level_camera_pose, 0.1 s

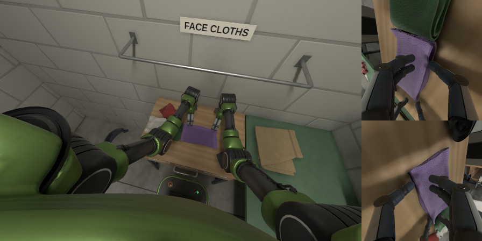R 234 797 400, -26 81 -53, -36 -59 -73, 29, tips 0 -24 145, 12 22 146, -12 22 147. L 64 797 436, -4 81 -59, 5 59 81, 27, tips 0 22 146, 12 -21 146, -12 -21 146. Base. Head 14 60. Camera 1637, 0 87 50, 100 0 0
R558699350474581447464441427029t500500500i500500500m500500500 L516699359496581441505559581027t500500500i500500500m500500500 B500500500 E500500

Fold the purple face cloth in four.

R560697350474581448464442428036t500496500i500504500m500504500 L518697359496581441504559581030t500502500i500498500m500498500
